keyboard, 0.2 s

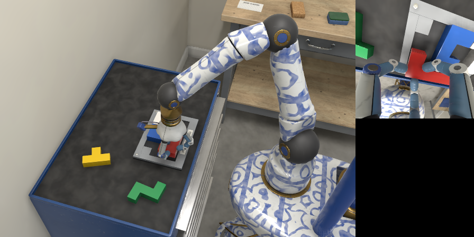R -7 1000 739, 1 100 2, 51 -2 86, 33, tips 0 -24 132, 22 13 133, -20 11 133. Base. Camera 1053, 1 75 66, 100 -1 0

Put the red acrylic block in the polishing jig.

> f5 x15
